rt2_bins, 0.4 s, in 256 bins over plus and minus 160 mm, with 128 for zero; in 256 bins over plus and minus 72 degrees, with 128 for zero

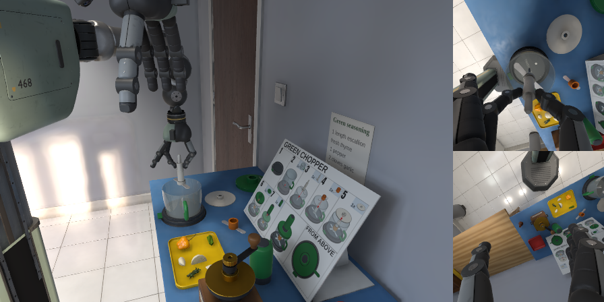R 442 -201 1379, 0 0 -100, 0 100 0, 126, tips 0 -75 145, 23 74 147, 0 74 147, -23 74 147. L 335 294 1053, 0 0 -100, 100 -7 0, 17, tips 0 19 144, 23 -89 140, 0 -16 146, -23 -86 142. Base. Camera 584 -583 1436, -9 93 -35, 100 10 -1

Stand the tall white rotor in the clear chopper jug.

0 127 128 128 128 128 128 0 128 128 128 128 128 128 128 128 128 128 128 128 130 125 127 128 128 128 249 128 128 128 128 128 128 128 128 128 128 128 128 128 128 128
